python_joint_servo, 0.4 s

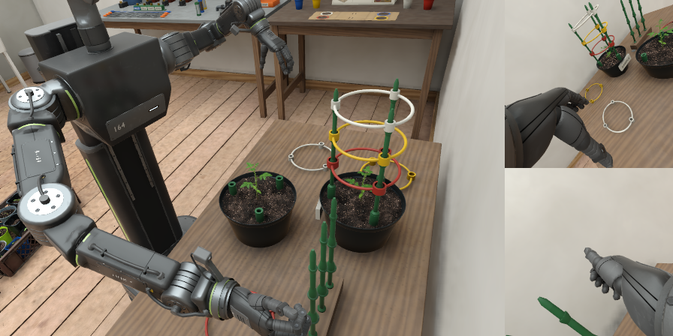R joints 73 30 -90 49 87 20 89, 789 -175 262, 55 83 6, 83 -55 1, 0, tips 54 80 67, 19 55 81, 4 56 85, -10 52 81, -25 47 70. L joints -66 58 96 139 90 -81 17, 296 416 312, 0 0 -100, -100 0 0, 81, tips 13 10 103, 18 -89 104, 3 -90 105, -11 -90 102, -24 -88 86. Torso joints 648. Base. Camera 943 -407 737, -55 56 -62, 77 63 -11
right.servo_j([1.271, 0.518, -1.572, 0.857, 1.516, 0.341, 1.551])
right.gripper.move(0.000)
right.move_thumb(0.054, 0.080, 0.067)
right.move_index(0.019, 0.055, 0.081)
right.move_middle(0.004, 0.056, 0.085)
right.move_ring(-0.010, 0.052, 0.081)
right.move_little(-0.025, 0.047, 0.070)
left.servo_j([-1.159, 1.015, 1.671, 2.422, 1.578, -1.412, 0.301])
left.gripper.move(0.081)
left.move_thumb(0.013, 0.010, 0.103)
left.move_index(0.018, -0.089, 0.104)
left.move_middle(0.003, -0.090, 0.105)
left.move_ring(-0.011, -0.090, 0.102)
left.move_little(-0.024, -0.088, 0.086)
torso.move(0.648)
base.move(0.000, 0.000, 0.000)

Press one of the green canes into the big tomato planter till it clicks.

right.servo_j([1.184, 0.363, -1.450, 0.731, 1.620, 0.451, 1.464])
right.move_index(0.019, 0.055, 0.080)
